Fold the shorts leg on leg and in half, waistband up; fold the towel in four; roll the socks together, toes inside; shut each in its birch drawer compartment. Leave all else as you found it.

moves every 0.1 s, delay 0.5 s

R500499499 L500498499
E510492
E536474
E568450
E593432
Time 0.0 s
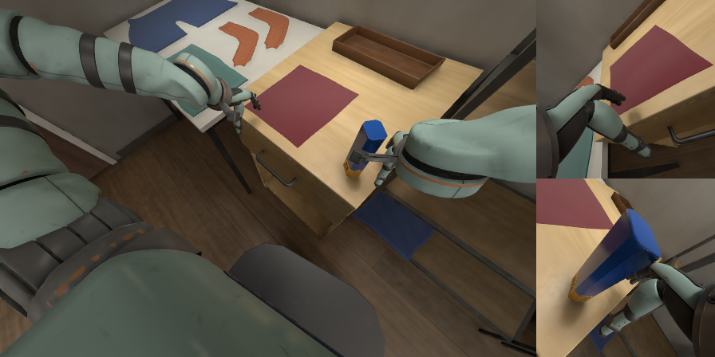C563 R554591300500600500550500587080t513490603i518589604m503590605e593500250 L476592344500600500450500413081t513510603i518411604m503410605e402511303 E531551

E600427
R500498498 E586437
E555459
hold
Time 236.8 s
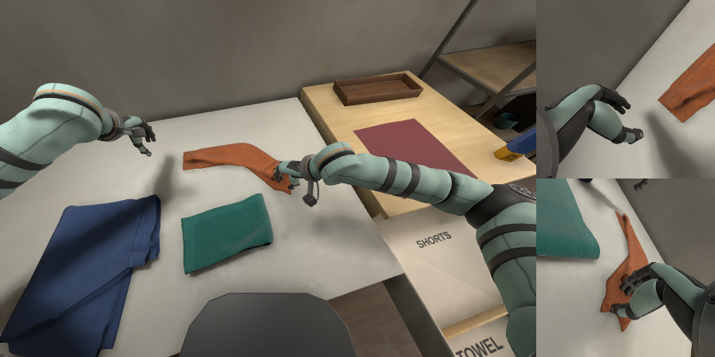C557 R516613320496600503424495565026t512520604i518559605m504559605e606572281 L421590336501600500519500402040t513487605i518434606m503434605e377561257 E500542

hold
R500501500t500504500i500496500m500494499
R499501500
R499501500i500496500
R499501501t500504500i500496500m500495500
R499501501501500501500t500504500i500496500m500496500
R499501501i500496500m500496500
R499501500501500501500t500504500i500496500m500495500
R499501500501500501500t500504500i500495500
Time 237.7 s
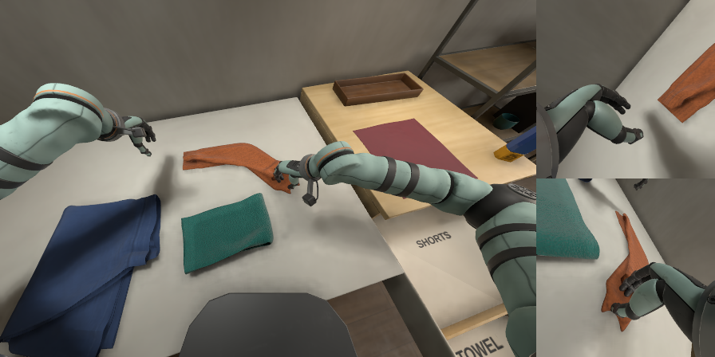C557 R515614320496600503424495565020t512522604i517556605m503554605e605572281 L421590336500600500519500402040t513487605i518434606m503434605e377561257 E500542

R499501501501500501500i500495500m500496500
R499501501501500501500t501504500i500495500m500495500
R500501500501500502500t501504500i500495500m500495500
R500501500502500502500i500495500m500495500
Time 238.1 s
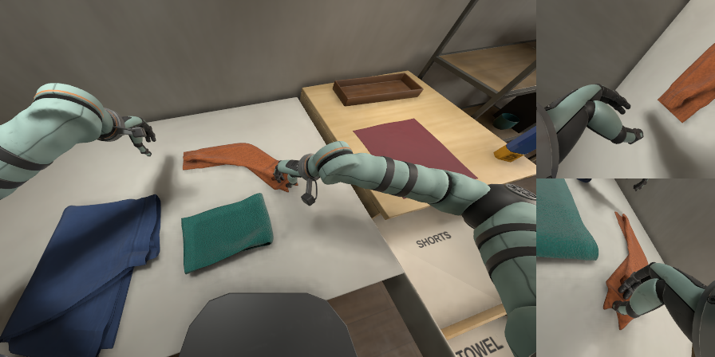C557 R514614321496600504424494565012t512526604i517552605m504550605e605573281 L421590336501600500519500402040t513487605i518434606m503434605e377561257 E500542

R500502500t500504500i500494499m500495500
R500502500t500504500i500494499m500495500
Rt500502500m500497500
R501502500t501513496i499491497m501495497
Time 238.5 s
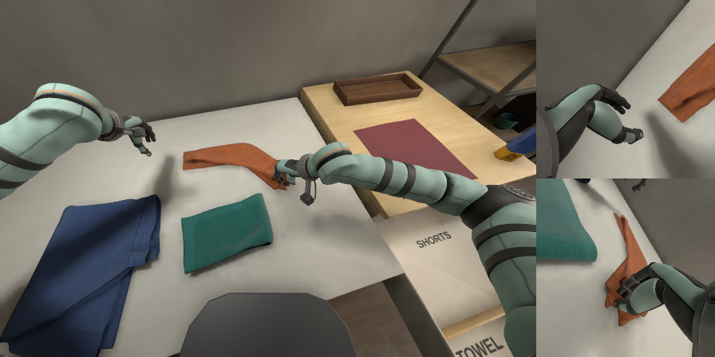C557 R514614321494600505425492565003t512530604i517547606m503544605e605574281 L421590336501600500519500402040t513487605i518434606m503434605e377561257 E500542

Rt503524489i498484492m501491494
R501501499t504532483i497478489m501488493
hold
hold
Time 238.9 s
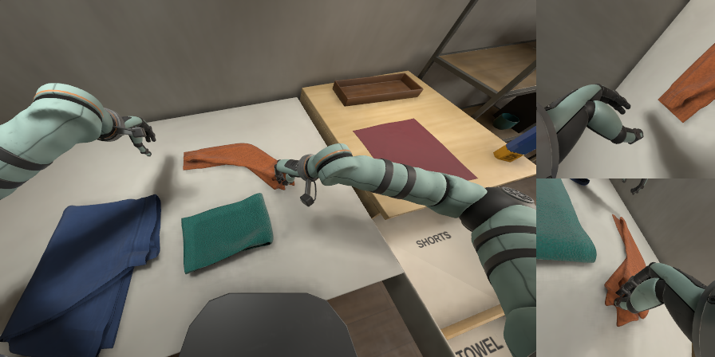C557 R513613322493599507425490565000t512531605i518542606m503541606e605574281 L421590336501600500519500402040t513487605i518434606m503434605e377561257 E500542

hold
Rt505531484
hold
hold
R501497500499500499500m501488493
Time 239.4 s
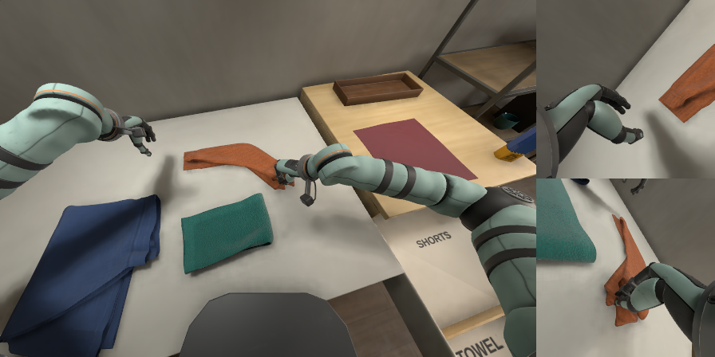C557 R513613322493600507425490565000t512533604i518540605m504540605e605574280 L421590336501600500519500402040t513487605i518434606m503434605e377561257 E500542

R501494500
R500493500498501498500i497481489
R500492500498501498500
R499492500498500498500
R500492501498500498500
R499492501498500498500
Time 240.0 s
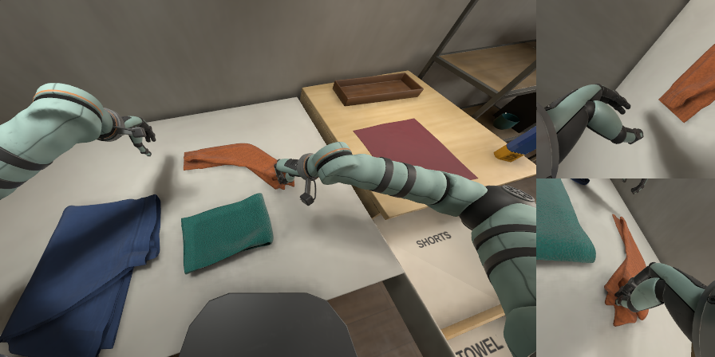C557 R513612322494600506424491565000t511533604i518539605m503540606e604573281 L421590336501600500519500402040t513487605i518434606m503434605e377561257 E500542

R499493501498500497500
R498493501497500496500
R498493502496500496500
R497493503496500496500
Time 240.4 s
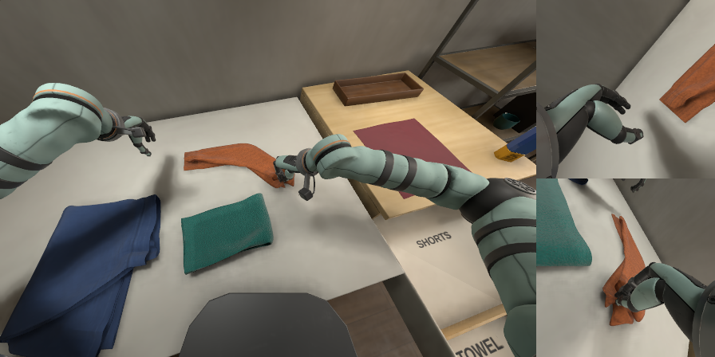C557 R513610322497600502425496566000t511534604i518539604m503540606e603570284 L421590336500600500519500402040t513487605i518434606m503434605e377561257 E500542

R496493504496500495500
R495493504495500494500
R494493505495500494500
R493494505496500495500
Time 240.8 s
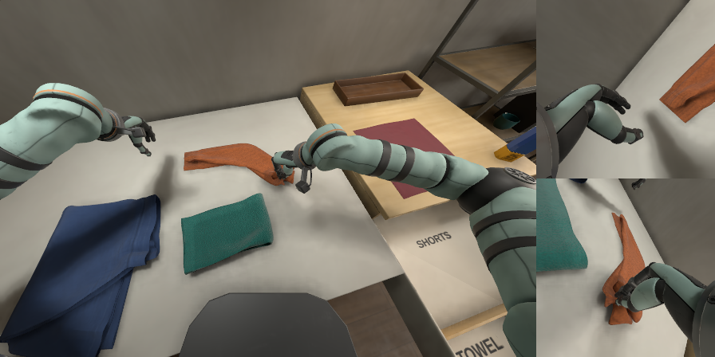C557 R512607323502600498425503566000t511534604i518539604m503540606e600566287 L421590336500600500519500402040t513487605i518434606m503434605e377561257 E500542

R493496505496500495500
R494497505496500495500
R494497505496500495500
R494498504496500495500
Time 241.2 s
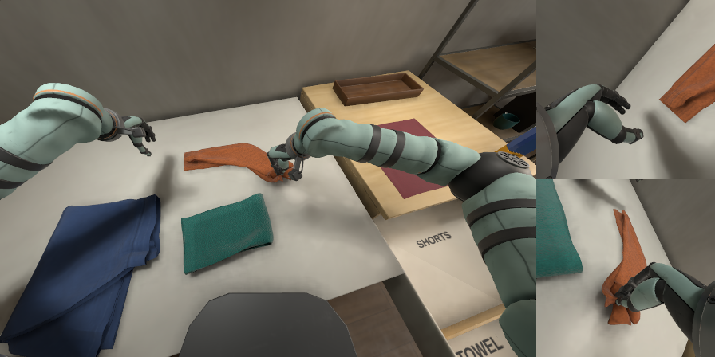C557 R510605325511599490425514565000t511534604i518539604m503540606e594561292 L421590335500600500519500402040t513487605i518434606m503434605e377561256 E500542

R494498504496500496500
R495499504497500496500
R495499504497500496500
R495499504497500496500
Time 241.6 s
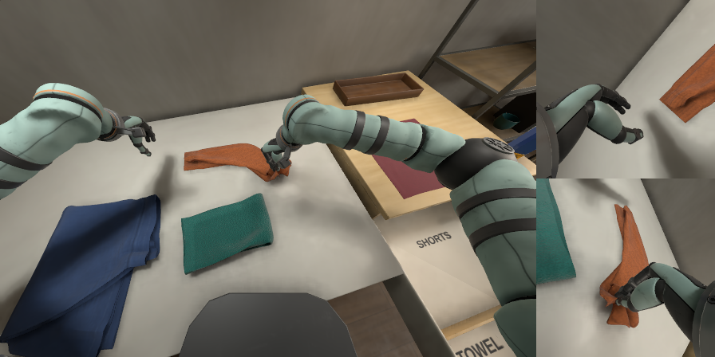C557 R507604328518597484427524564000t511534604i518539604m503540606e587558296 L421590335500600500519500402040t513487605i518434606m503434605e377561256 E500542

R495499503497500496500
R495500503497500496500
R496500504497500497500
R496500504497500497500
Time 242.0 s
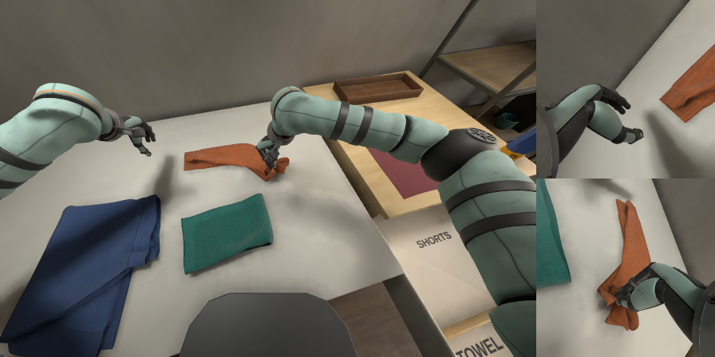C557 R505604330525594478429533562000t511534604i518539604m503540606e580556298 L421590335500600500519500402040t513487605i518434606m503434605e377561256 E500542

R496501503497500497500
R495501503497500497500
R496501503498500497500
hold
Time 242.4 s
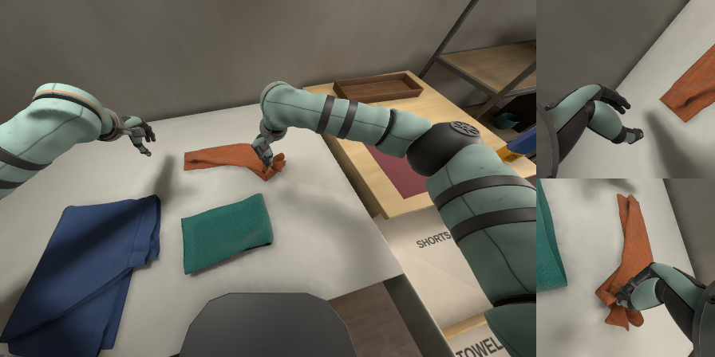C557 R503604332530592474431540560000t511534604i518539604m503540606e574554300 L421590335501600500519500402040t513487605i518434606m503434605e377561256 E500542

R500499500500500499500
L501498499
hold
hold
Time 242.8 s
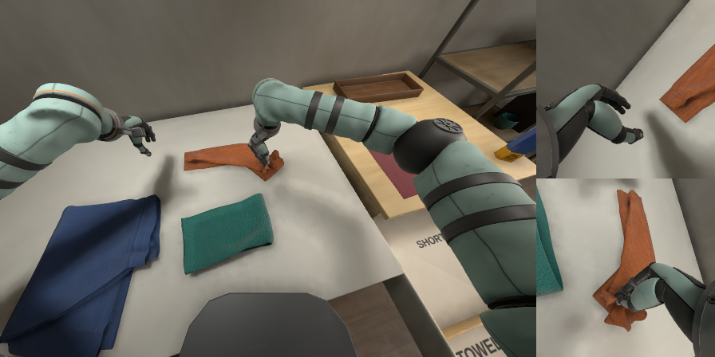C557 R500605333535589469433546558000t511534604i518539604m503540606e567554300 L421590335501600500519500402040t513487605i518434606m503434605e377561256 E500542

hold
hold
hold
hold
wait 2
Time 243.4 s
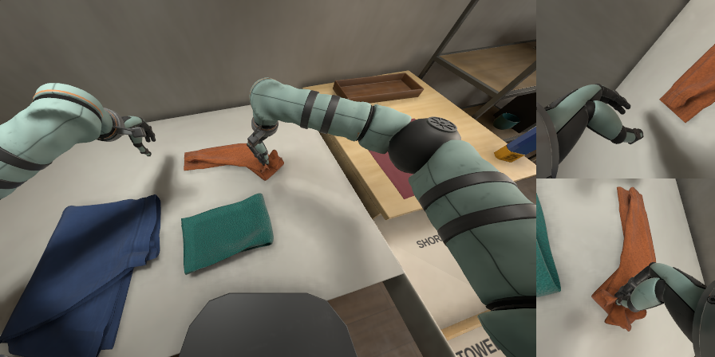C557 R500605334535588469433547558000t511534604i518539604m503540606e567553300 L421590335501600500519500402040t513487605i518434606m503434605e377561256 E500542

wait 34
R499500500
R498502501499500499500
R497502502
R496502502499500499500
R496502502
R497502502499499499500
hold
hold
hold
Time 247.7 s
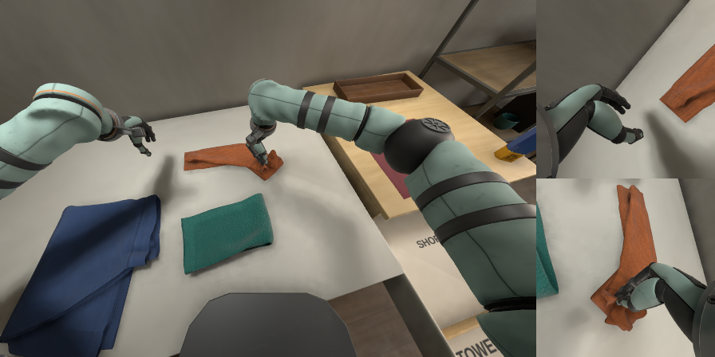C557 R499607335536588468434548557000t511534604i518539604m503540606e563554300 L421590335501600500519500402040t513487605i518434606m503434605e377561256 E500542

hold
hold
hold
R500498499501500500500i497482490
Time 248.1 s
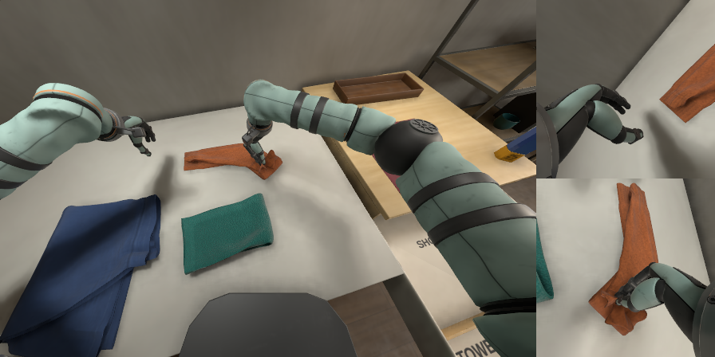C557 R498608335538587467434550556000t511534604i518539604m503540606e561554300 L421590335501600500519500402040t513487605i518434606m503434605e377561256 E500542

R499498500t504518491i499493496m501497496
Rt502498499i500509501m500510499
R500498500501501501500t501484500i500520501m500521501
R499497500t502481501i499519501m500518500
R499497500501500501500t501483501i499517500m500514500
R499498500t500493500i499508499m500505499
R500498500501500501500i500503500m500501500
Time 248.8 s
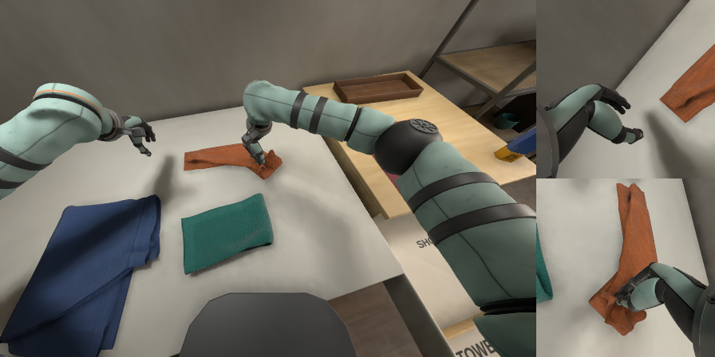C557 R497608336538587468434550557000t511535604i518539605m503541605e560554300 L421590335501600500519500402040t513487605i518434606m503434605e377561256 E500542

R500498500t500501500
R500498500501500501500
Ri500499500
hold
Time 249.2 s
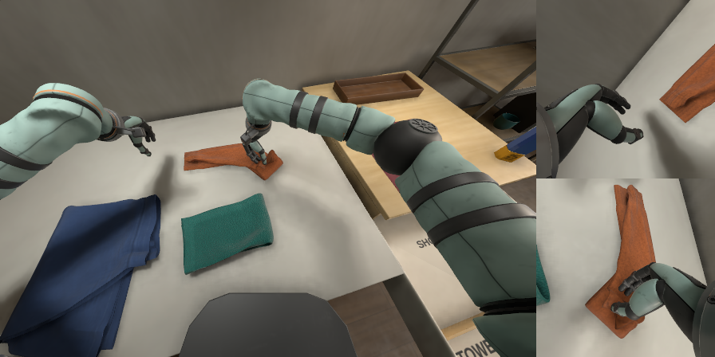C557 R496607336536588469434548558030t513518604i518560605m503561605e560554300 L421590335501600500519500402040t513487605i518434606m503434605e377561256 E500542

hold
hold
R501492499502500502500
R500485499503500504500
